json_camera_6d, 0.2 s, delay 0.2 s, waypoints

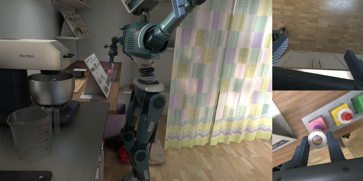R -230 -254 1807, -21 93 32, 21 -27 94, 32. L 151 -268 679, 27 93 26, -8 29 -95, 110. Base. Camera 1321, 5 -95 -30
{"right": {"position": [-0.230, -0.254, 1.807], "rotation": [-0.956, -0.259, 0.137, 0.209, -0.273, 0.939], "gripper": 0.032}, "left": {"position": [0.151, -0.268, 0.679], "rotation": [0.959, -0.236, -0.154, -0.082, 0.291, -0.953], "gripper": 0.110}, "base": [0.000, 0.000, 0.000]}

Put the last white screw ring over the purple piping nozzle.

{"right": {"position": [-0.237, -0.219, 1.819], "rotation": [-0.958, -0.250, 0.141, 0.210, -0.277, 0.938], "gripper": 0.022}, "left": {"position": [0.151, -0.267, 0.679], "rotation": [0.963, -0.226, -0.149, -0.080, 0.289, -0.954], "gripper": 0.110}, "base": [0.000, 0.000, 0.000]}
